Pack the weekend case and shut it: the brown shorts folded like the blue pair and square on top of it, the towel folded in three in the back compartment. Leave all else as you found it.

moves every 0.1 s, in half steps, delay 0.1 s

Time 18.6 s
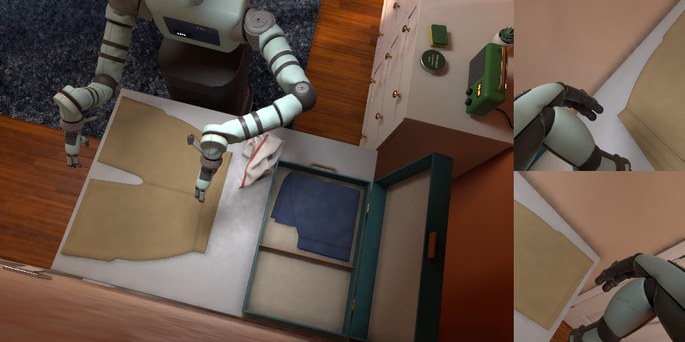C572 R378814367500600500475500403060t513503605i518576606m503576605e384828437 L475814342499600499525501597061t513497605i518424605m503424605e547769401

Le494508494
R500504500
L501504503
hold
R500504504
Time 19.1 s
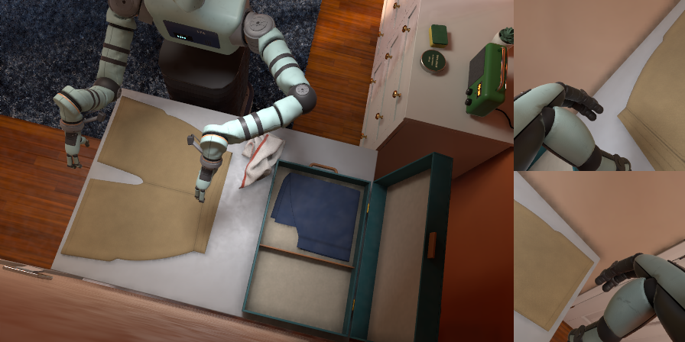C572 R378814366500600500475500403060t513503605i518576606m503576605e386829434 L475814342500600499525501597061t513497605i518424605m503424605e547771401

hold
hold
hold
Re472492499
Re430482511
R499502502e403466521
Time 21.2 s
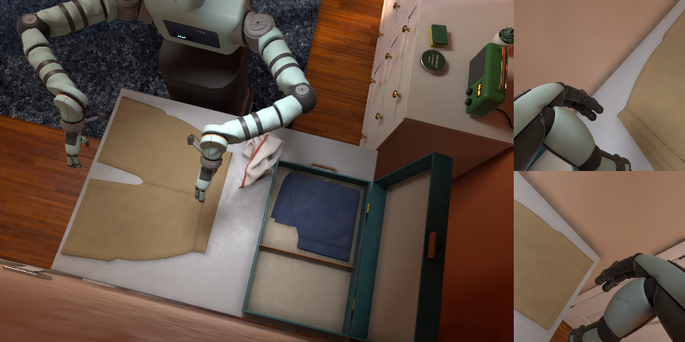C572 R378814367500600500475500403060t513503605i518576606m503576605e343774453 L475814342500600500525501597061t513497605i518424605m503424605e547771401

hold
hold
B496500500
B486500500
B473500499
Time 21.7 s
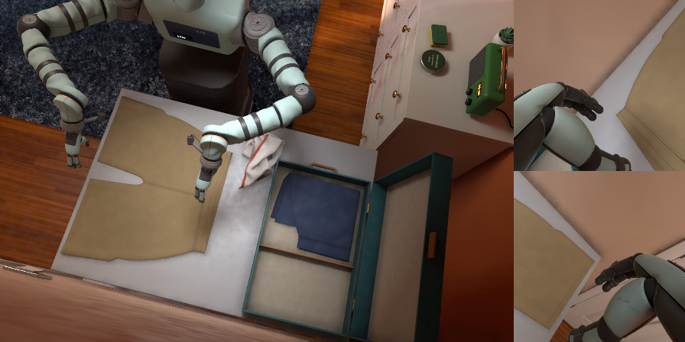C572 R378815367500600501475501403060t513503605i518576606m503576605e343774454 L475815343500600500525500597061t513497605i518424605m503424605e547771401

B462501499
B452501499
B444500498
B440500498
B438501498
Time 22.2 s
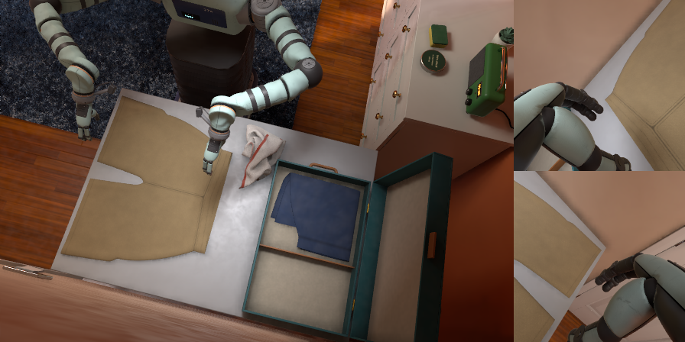C572 R383814393500600500475500403060t513503605i518576606m503576605e348774477 L480814368500600499525501597061t513497605i518424605m503424605e553771423

B439501498
B442500498
B449500499
B458501499
B468500499
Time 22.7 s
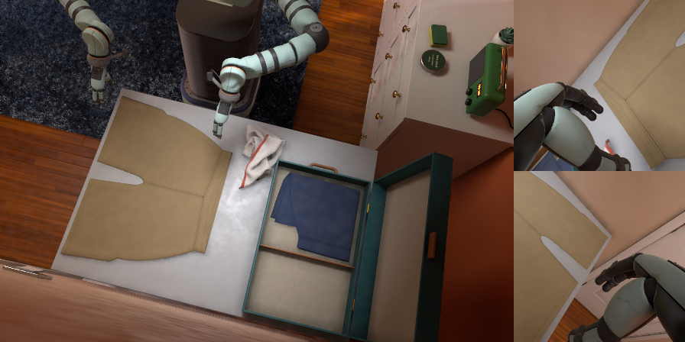C572 R390814425500600500474500403060t513503605i518576606m503576605e356775508 L487814399500600499526501597061t513497605i518424605m503424605e559771453

B480500499
hold
hold
hold
hold
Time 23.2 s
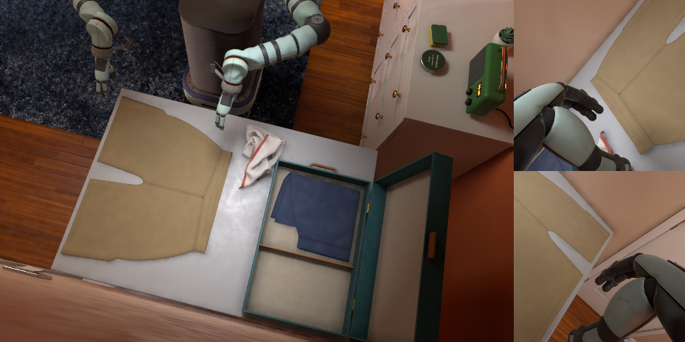C572 R391815430500600501474501403060t513503605i518576606m503576605e359775517 L488815404500600500526500597061t513497605i518424605m503424605e561772462

hold
hold
hold
hold
hold
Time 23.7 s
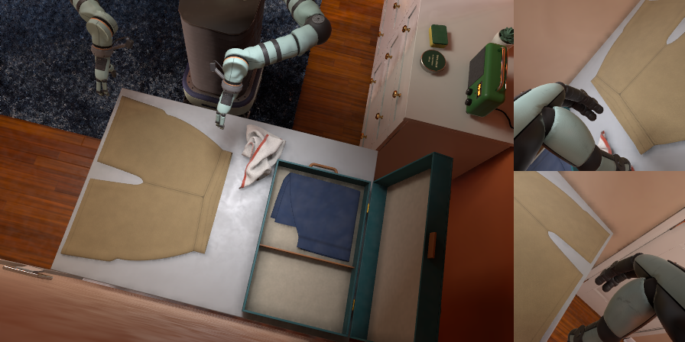C572 R391814431500600500474500403060t513503605i518576606m503576605e358774518 L488814405500600499526501597061t513497605i518424605m503424605e562771462

hold
R503510507t500503500i500498500m500497500 L500510500t500497500i500504500m500503500
R505522508t500505500i500496500m500495500 L500522496t500495500i500505500m500505500
R504534505m500495500 L499534490m500505500
R506544506i500496500 L498544487t500496500i500503500m500501500
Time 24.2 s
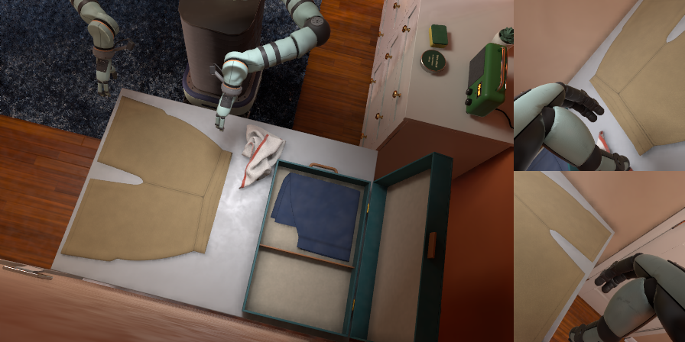C572 R392818431500600500474500403055t513506605i518573606m504573605e358775518 L488817404500600500526501597054t513494605i518428605m504427605e561773462

R506552509t500507500i500496500m500498500 L496552484t500487499i500509500m500504499
R508556510t500501500i500499500m500499500 L497556482t500498500i500503500m500501500
R507558511t500506500i500496500m500497500 L497558482t500502500i500499500
R507558511t500498500i500501500m500501500 L497558482
R508558510m500501500 L497558482
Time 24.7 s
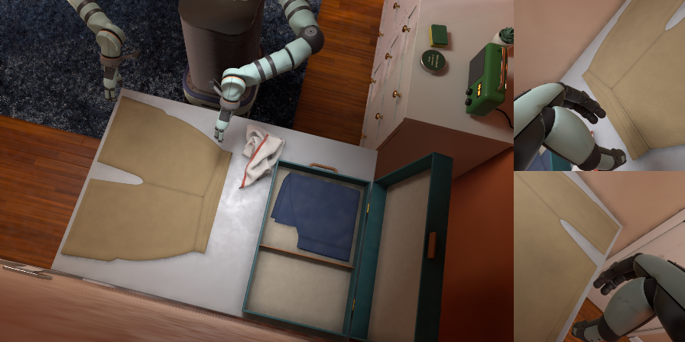C572 R393832433500600500474500403045t513511605i518569606m504570605e357782518 L487832398500600500526500597047t513490605i518432605m504430605e558780459

R511558509500498500500m500501500 L497558482500498500500
R508558510 L497558482
R507558511 L496558484
R507558511 L496558484
R508556510 L497556482
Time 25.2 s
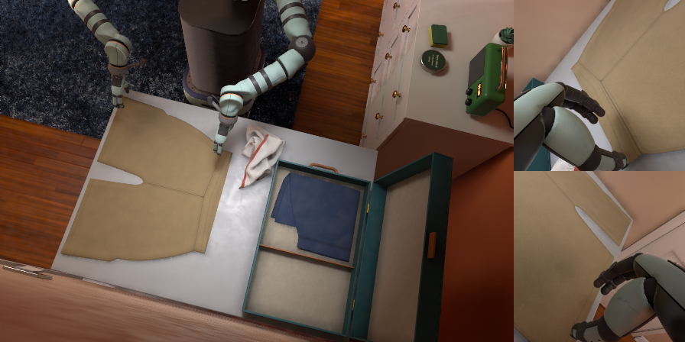C572 R396848435500600500475500403049t513509605i518571606m504571605e357790517 L485848392500600501525499597050t513492605i518430605m504429605e553790457

R508552510 L497554482e473524495
R508548507 L497546486
R506538506e505510496 L499536490
R503524507 L500526493
R504514505 L501514498
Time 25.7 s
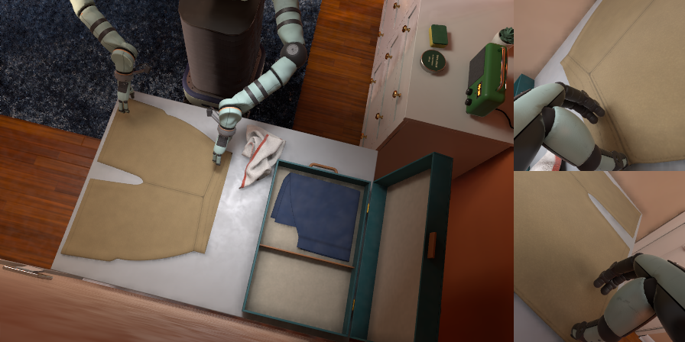C572 R397861437500600500475500403049t513509605i518571606m504570605e358797516 L485861388500600500525500597050t513492605i518430605m504429605e547798457

L501506503
hold
R499500502
hold
R501508503 L501508503
R501516503 L501516503
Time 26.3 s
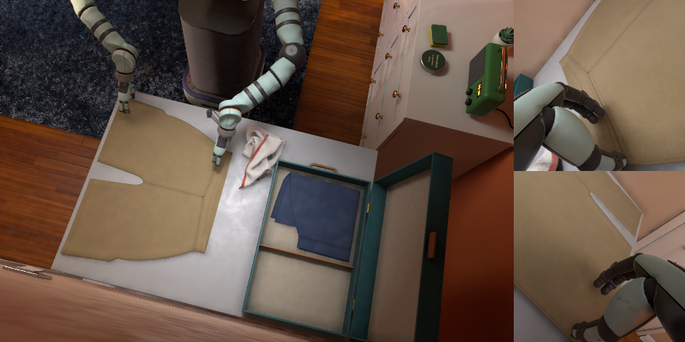C572 R397862437500600500475500403049t513509605i518571606m504570605e358797516 L484862387500600500525500597050t513492605i518430605m504429605e546799457

R502520501 L502518501
R502518501 L502516501
R501514503 L501514503
R501508503 L501510503
R502506501 L501506503
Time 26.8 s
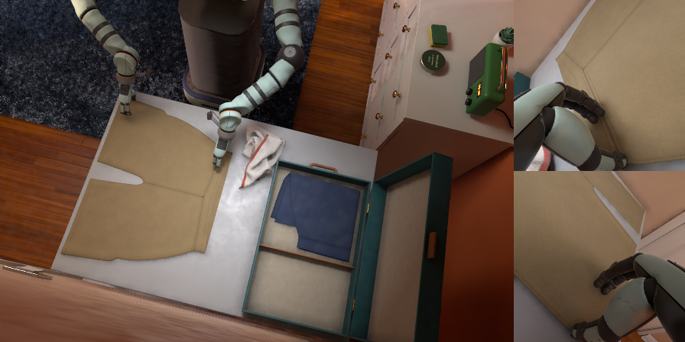C572 R397866437500600500475500403049t513509605i518571606m504571605e359800516 L485866387500600500525500597050t513492605i518430605m503429605e545801457

R502508501 L501506503
R502508501 L501506503
L501508503
R501508503500500500500
hold
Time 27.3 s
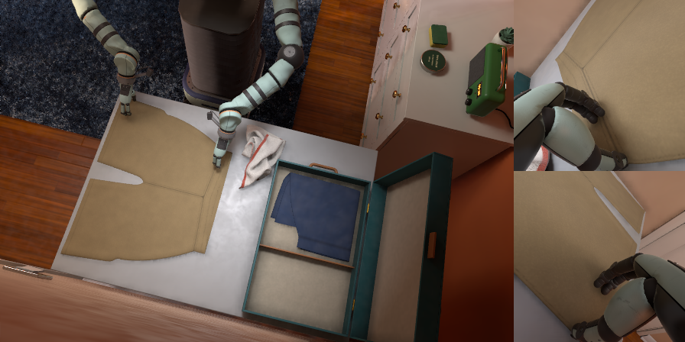C572 R398866437500600500475500403049t513509605i517571606m503570605e359801516 L485866387500600500525501597050t513492605i518430605m503429605e545802457

hold
R500508500
Rt500499500
Li500499501
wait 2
Rt500504500i500497500m500499500 Lt500499500
Rt501516498i500490499m500495499 Lt501487499i500508499m500504500
Rt502527495i500483498m500491499 Lt502475496i500516498m500508499
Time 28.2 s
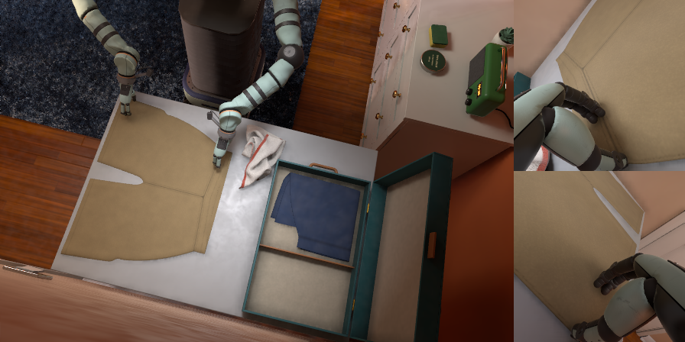C572 R397867437500600499475499403048t513509605i517570605m503570605e359801516 L485866388500600499525501597050t513492605i517430606m503429605e545802457

Rt502528493i500480496m500489498 L501506503t502467491i500522495m500512498
Rt501518495m500490499 Lt502474491i500520495m500513498
Rt500504500i500491499m500493500 Lt500489496i500512497m500510499
Rt499497502i500497500m500497501 L503504502t499499500i500504499m500505500
Rt499490504i500503502m500502502 Lt499508503i500498501m500499501
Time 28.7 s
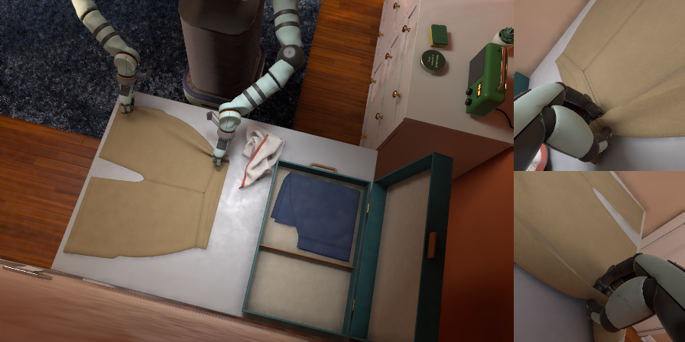C572 R397867437500600499475499403007t514535600i518553603m504556603e359801516 L484867387500600500525500597005t515464599i518448603m503443603e545802457

Rt499484504i500508502m500506502 Lt498517505i500492502m500494502
Rt499483503i500510502m500507502 Lt498519504i500489502m500493502
Ri500511501m500507501 Lt498518503i500489502m500493502
Ri500509501m500506501 Lt499513502i500491502m500494502
Ri500508501m500505501 Lt500510501i500493501
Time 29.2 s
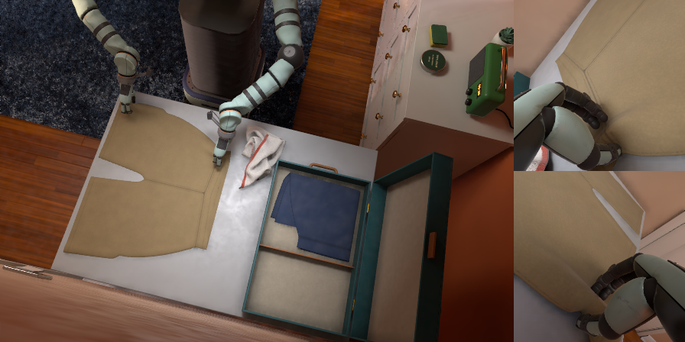C572 R398867437500600499475499403031t513517604i518561605m504562605e359801516 L485866388500600500525500597032t512483604i518439605m503438604e545802457

Rm500504501 Li500494501
Rt500505499i500501500m500501500 Lt500494500i500501500m500499500
Rt501512498i500494499m500497500 Lt501482498i500508499m500503500
R500510500t501520496i500488498m500494499 Lt502471493i500516496m500507498
Rt502525492i500483496m500491498 L502510501t503467488i499521494m500510497
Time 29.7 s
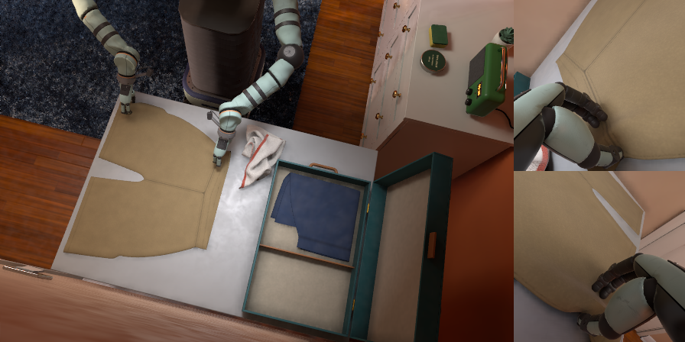C572 R398867437500600499475499403027t513522603i518562605m504563605e359801516 L484866388500600500525500597029t513480604i518439605m503438605e545802457

Rt502524490i499482495m500490497 Lt503474489i499518494m500510497
R500506504t502514494i499488497m500493499 Lt501489496i500509497m500505499
Rt501512495i499489497m500494499 Lt501488495i500512497m500505500
Rt501511496i500490497 Lt501489496i500511497
R501506503t502515493i500487495m500494498 Lt502484493i499515495m500507499
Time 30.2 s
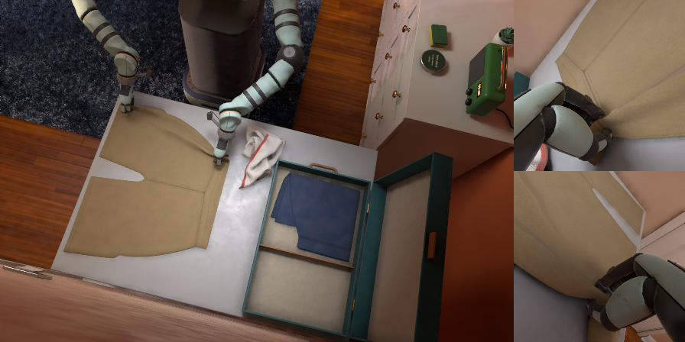C572 R398867437500600499475499403003t514537600i517552603m504554603e359801516 L484867387500600500525500597004t514464600i518449604m503446603e545802457

R501508503t502514494i500487496m500494499
Rt501512495i500489497 Lt501488495i499513496
Rt501509496i500490497m500495499 L502510501t500492497i500510497m501504499
Rt502517492i500485495m500492498 Lt501485493i500515494m501507498
hold
Rt502519490i499483493m501492497 Lt502480490i499517493m500508497
R501508503t502521489i498482493m501492497 Li499518492m500508497
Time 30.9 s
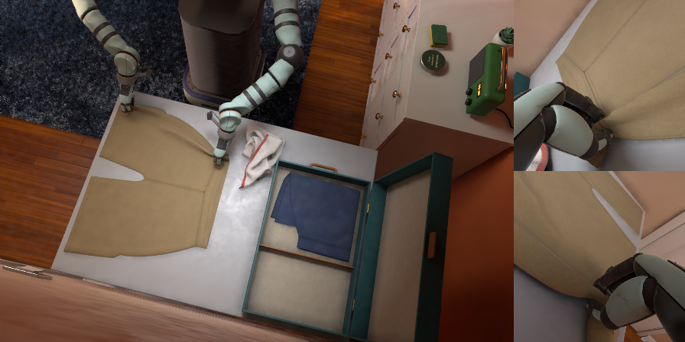C572 R398867437500600499475499403002t514537601i518551604m503551604e359801516 L484866387500600500525501597002t514464601i518449604m504448604e544802457

L503508502t502479489
Rm500492497 Li502519492m500508497
R499508502t503522488
Ri502481492m500491496
hold
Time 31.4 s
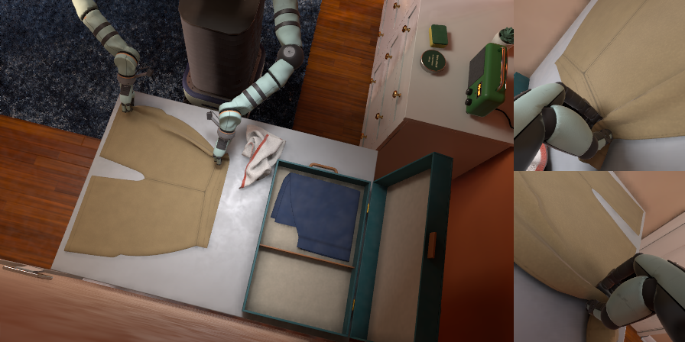C572 R398867437500600499475499403001t513537602i515551604m503551604e359801516 L484866388499600500525500597001t513464601i514449604m503450604e545802457

hold
Lt504478489
hold
hold
Li503520492m501508497
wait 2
R502498501 L504502500i502521491m500509496
R502488501 L503496502501498498500t503477487
R502476501 L503486502
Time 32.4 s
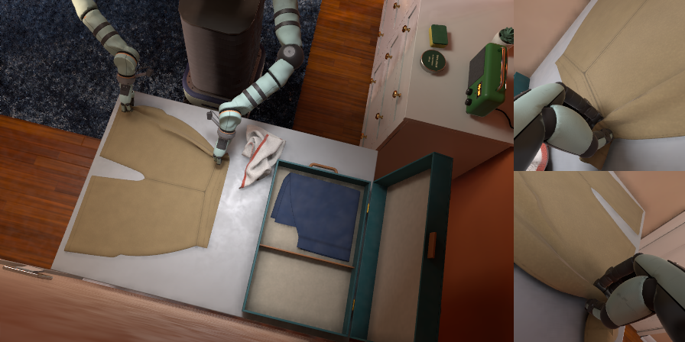C572 R397866437500600500475500403001t514537602i518551605m503551604e359801516 L484866388500600500525500597001t514464602i515449605m503450604e545802457

R501466503500498500500 L504478505
R501462505 L502474508
R501460505502500501500 L503474511t501476487m501509496
R502462508 L505476515
R503462511 L507480519
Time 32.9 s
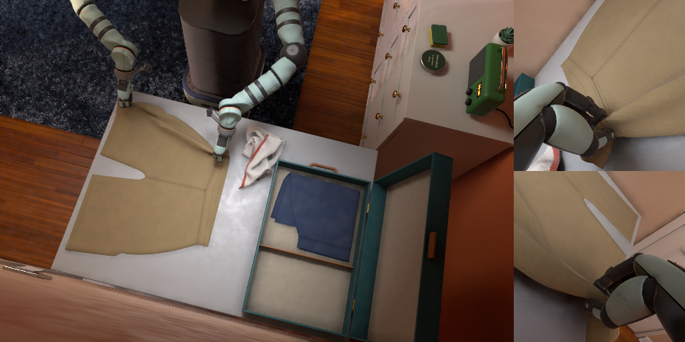C572 R398857437500600500476500403001t514537602i518551605m503551604e358795517 L485860389500600500524500597001t516464602i519450605m503451604e547798457

R504462516 L509482524
R506462520 L507482527
R507462523 L507482527
R507464523 L508482526
R507466523 L508482526
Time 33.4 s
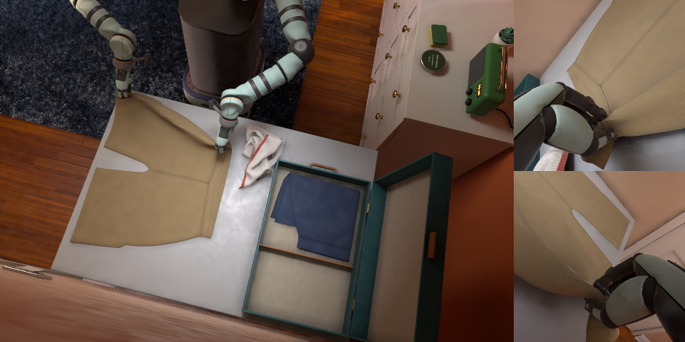C572 R399846442500600500475500403001t514537602i518551605m503551604e355789520 L487855395500600500524500597001t516464602i519450605m503451604e553794458

R504466524 L508482526
R507464523 L507484527
R507462523 L507484527
R506464525 L508484529
R504464524 L508484529
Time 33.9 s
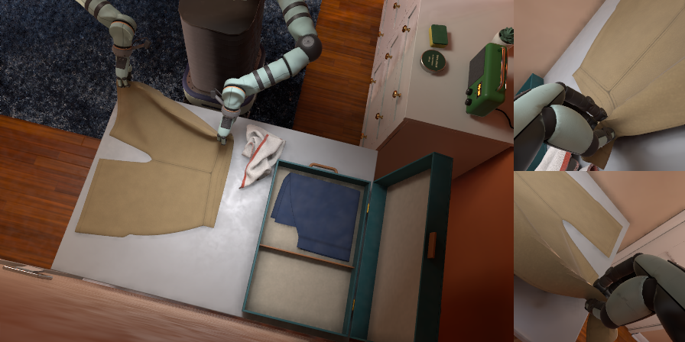C572 R400834448500600500475500403001t514537602i518551605m503551604e353781525 L488849402500600500524500597001t516464602i519450605m503451604e560789460

R505464522 L507486527
R505464519 L507486527
R504466512 L508484526
R502468504 L507484523
R498470492 L505484515
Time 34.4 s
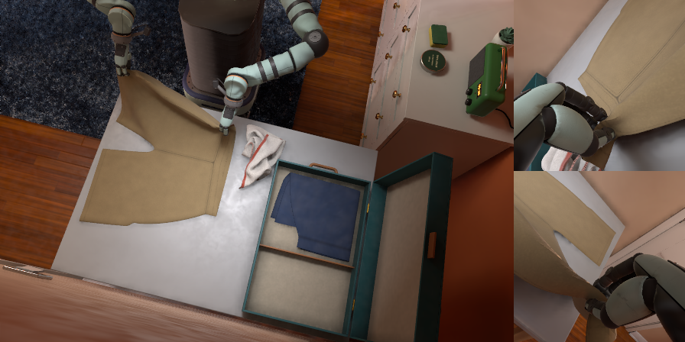C572 R402825453500600500475500403001t514537602i518551605m503551604e353777527 L490845409500600500525500597001t516464602i519450605m503451604e564787461

R495472481 L501484505
R494474475 L500484496e492480498
R493474473e512482484 L499482490
R492476474 L497482486
R493480477 L497484486
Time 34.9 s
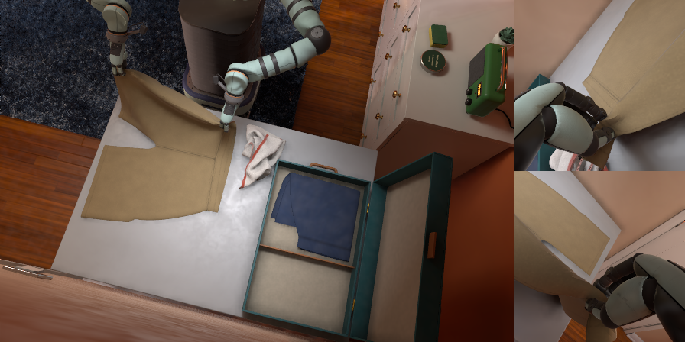C572 R400817447500600501475501403001t514537602i518551605m503551604e355773525 L490840409500600500524500597001t516464602i519450605m503451604e564783462

R495484481 L498488487
R497486486 L499492490
R500492493 L499496495498498499500i497521490
L500498500
hold
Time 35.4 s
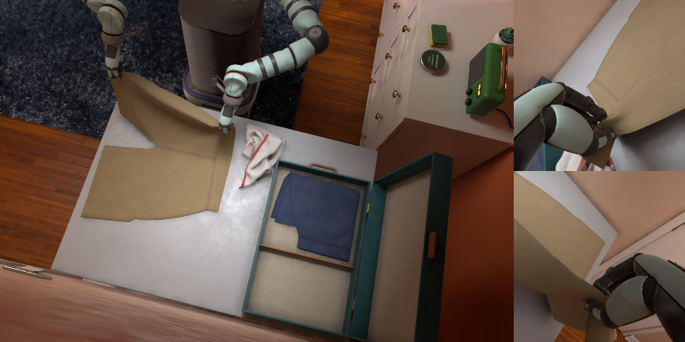C572 R399813442500600501475501403001t514537602i518551605m503551604e356772522 L489836405500600500524500597001t516464602i519450605m503451604e562782461

hold
hold
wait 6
L503502507 B501500500
L503502511 B504500500
L503502514 B506500500
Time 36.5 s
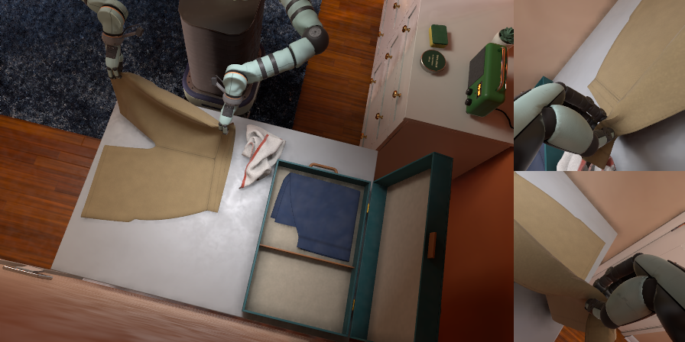C572 R399813442500600501475501403001t514537602i518551605m503550604e356772522 L490836406501600500524500597001t516464602i519450605m503451604e562782461

L505502515 B507500500
L505502519 B509500500
L506500525 B511500500
L508500526 B513500500
L508502529 B514500500
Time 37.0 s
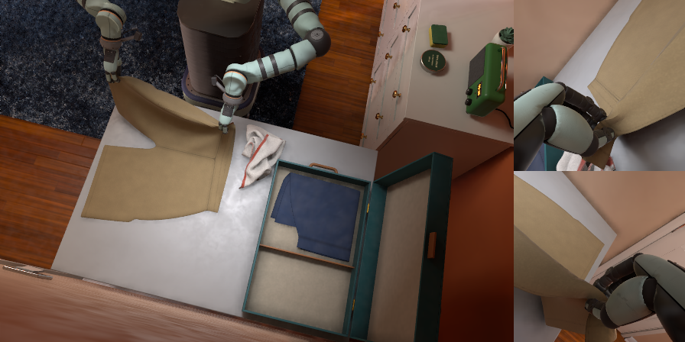C572 R398813437500600501475501403001t514537602i518551605m503550604e355772517 L489836406501600499524500597001t515464602i519450605m503451604e564781458

L507502530 B515500500
L509500531 B515500500
L509500531 B515500500
L509502531 B515500500
L508502533 B515500500
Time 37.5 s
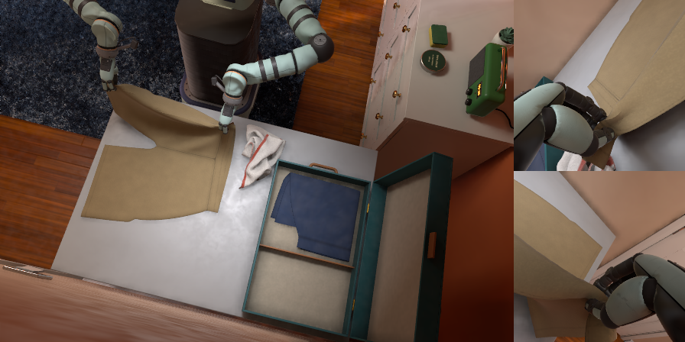C572 R396813429500600501475501403001t514537602i518551605m503550604e353772510 L490836406500600499524500597001t515464602i519450605m503451604e566780452

L507502530 B515500500
L507502527 B514500500
L508502526 B513500500
L507500523 B511500500
L505500522 B509500500
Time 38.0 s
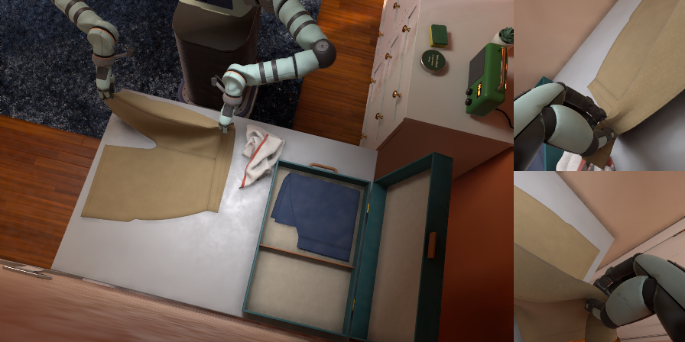C572 R394813421500600501475501403001t514537602i518551605m503550604e351772502 L489836406500600499524500597001t515464602i519450605m503451604e567779446

L505500519 B508500500
L503500514 B506500500
L502502508 B504500500
hold
L502500504
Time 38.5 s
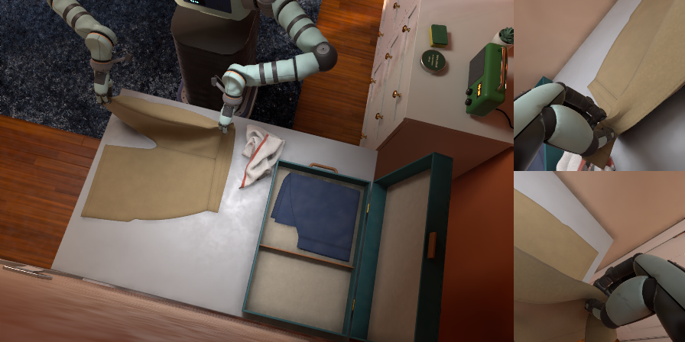C572 R393813418500600501475501403001t514537602i518551605m503550604e350772498 L489836406501600500524500597001t515464602i519450605m503451604e567779443

hold
hold
hold
hold
hold
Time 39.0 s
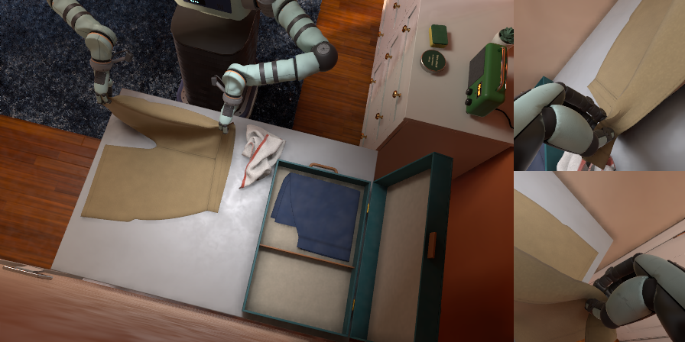C572 R393813418500600501475501403001t514537602i518551605m503550604e350772498 L489836406501600500524500597001t516464602i519450605m503451604e567779443

L501500503 B503500500
B512500500
B524500500
B536500500
B545500500
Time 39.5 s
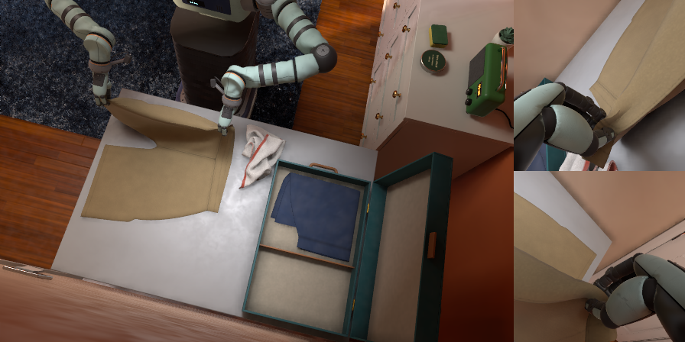C572 R391812412500600500475500403001t514537602i518551605m503550604e348772488 L488835399500600499524501597000t516464602i519450605m503451604e565779433

B549500500
B549500500
B545500500
B537500500
B525500500
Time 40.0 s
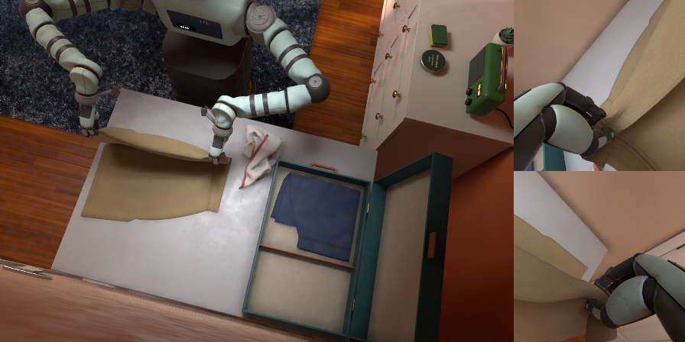C572 R385813385500600501475501403001t514537602i518551605m503550604e342772464 L481836373501600500524500597000t516464602i519450605m503451604e559779409

B512500500
hold
hold
hold
hold
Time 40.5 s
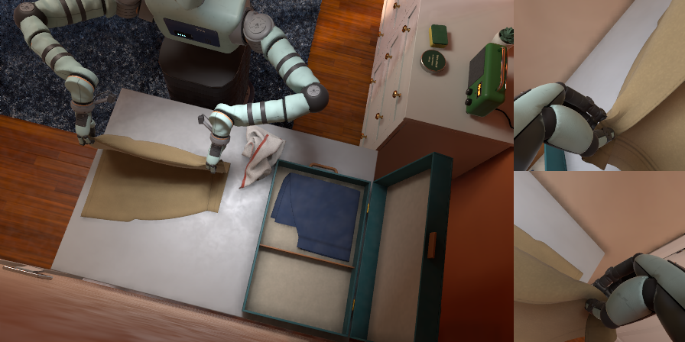C572 R384812382500600500475500403001t514537602i518551605m503550604e341772462 L480835370500600499524500597000t516464602i519450605m503451604e558778406

hold
hold
hold
hold
hold
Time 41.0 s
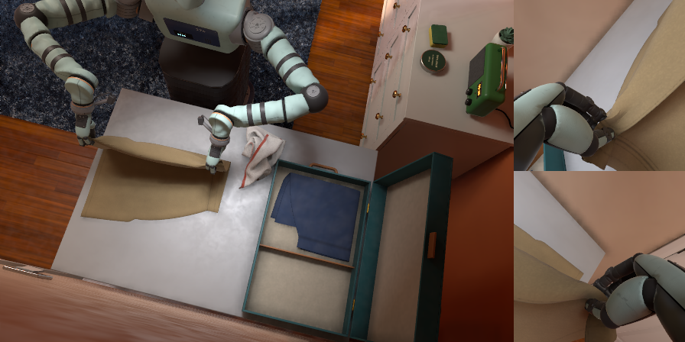C572 R384813381500600501475501403001t514537602i518551605m503550604e341772461 L480836369501600500524500597000t515464602i519450605m503451604e558779406

hold
hold
hold
hold
hold
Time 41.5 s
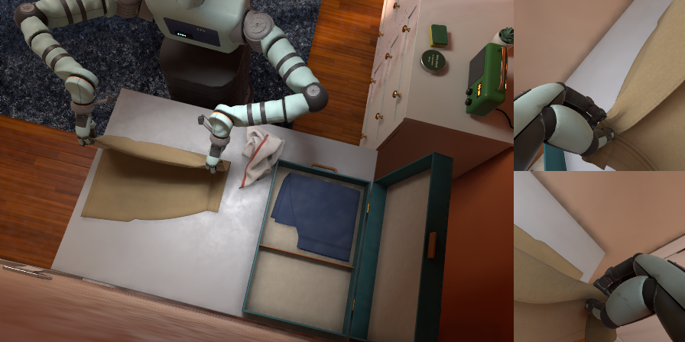C572 R384813381500600501475501403001t514537602i518551605m503550604e341772461 L480836369501600500524500597000t515464602i519450605m503451604e558779406

hold
hold
hold
hold
hold
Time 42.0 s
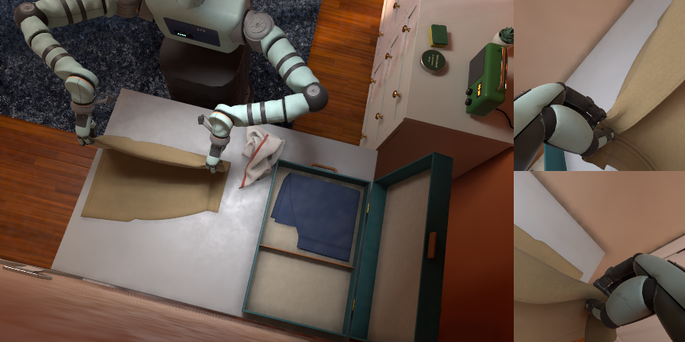C572 R384813381500600501475501403001t514537602i518551605m503550604e341772461 L480836369501600500524500597000t515464602i519450605m503451604e558779406

hold
hold
R500508496 L500504500
R498514487 L500508496
R497518482 L498512492
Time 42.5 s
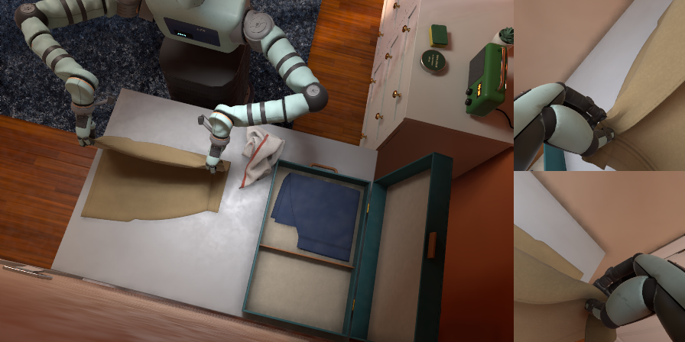C572 R384814380500600501475501403001t514537602i518551605m503550604e341773461 L480836369501600500524500597000t515464602i519450605m503451604e558779406

R495522478 L498512492
R494526475 L499514490
R495528474 L498514487
R495530474 L498516487
R494528471 L498516487
